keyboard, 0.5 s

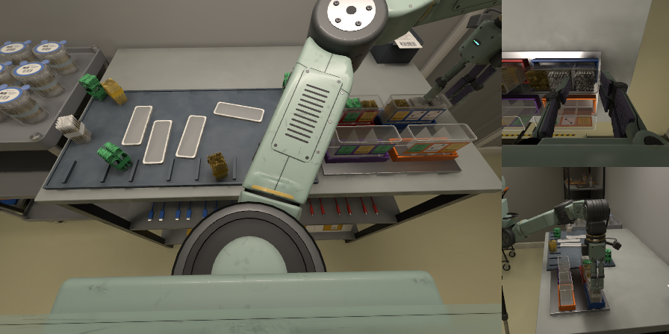R 474 326 395, 0 100 0, 100 0 2, 49. Base. Head -1 60. Camera 433, 0 87 50, 100 0 0

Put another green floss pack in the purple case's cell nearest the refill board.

> a62 r11 w19 e11 z6
